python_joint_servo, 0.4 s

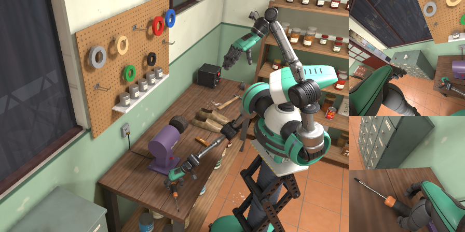R joints 15 17 -32 84 -5 -61 43, 511 -162 46, 0 -5 -100, 99 -15 1, 54, tips 15 13 124, 24 81 125, 6 81 125, -10 40 66, -21 39 60. L joints 162 -2 -91 38 -65 115 -135, 298 -20 880, 0 0 -100, -100 0 0, 96, tips 15 12 123, 21 -106 124, 4 -106 125, -13 -107 122, -28 -104 102. Torso joints 418. Camera 912 980 1408, -26 -77 -57, -95 31 2
right.servo_j([0.270, 0.300, -0.551, 1.464, -0.082, -1.064, 0.749])
right.gripper.move(0.054)
right.move_thumb(0.015, 0.013, 0.124)
right.move_index(0.024, 0.081, 0.125)
right.move_middle(0.006, 0.081, 0.125)
right.move_ring(-0.010, 0.040, 0.066)
right.move_little(-0.021, 0.039, 0.060)
left.servo_j([2.828, -0.029, -1.595, 0.668, -1.137, 2.008, -2.354])
left.gripper.move(0.096)
left.move_thumb(0.015, 0.012, 0.123)
left.move_index(0.021, -0.106, 0.124)
left.move_middle(0.004, -0.106, 0.125)
left.move_ring(-0.013, -0.107, 0.122)
left.move_little(-0.028, -0.104, 0.102)
torso.move(0.418)

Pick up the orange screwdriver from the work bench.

right.servo_j([0.269, 0.292, -0.554, 1.430, -0.092, -1.033, 0.758])
right.gripper.move(0.053)
right.move_little(-0.021, 0.039, 0.059)
